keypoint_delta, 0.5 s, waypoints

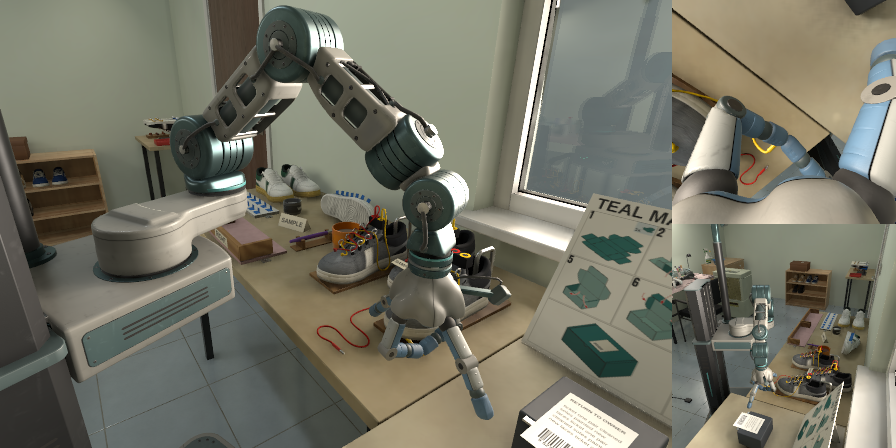R 131 407 481, 0 100 0, -88 0 -47, 0, tips 0 -7 128, 123 0 138, 0 8 128, -126 0 136. Base. Camera 456, 0 35 94, 100 0 0

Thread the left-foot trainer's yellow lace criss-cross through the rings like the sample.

R494551511499499501499499501t500504497i503500497m500494494r500500500 B500500500
